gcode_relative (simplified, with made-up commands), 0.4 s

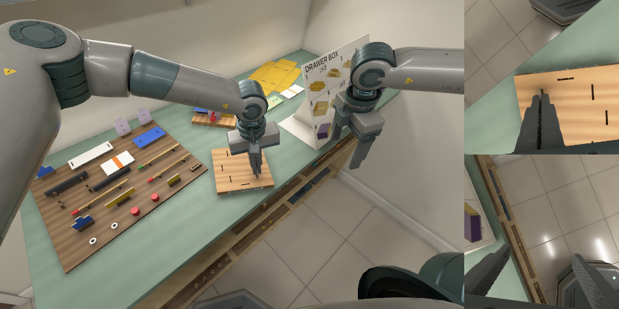R 444 -435 125, -2 -21 -98, -100 9 0, 100. L 488 -189 55, -1 -15 -99, 7 99 -15, 2. Base. Camera 131 -22 576, 63 -16 -76, -24 -97 0

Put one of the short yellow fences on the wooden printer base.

T2 G91 G1 X0.3 Y0.1 Z-5.2 A-0.4 B0.2 C0.0 S0.0
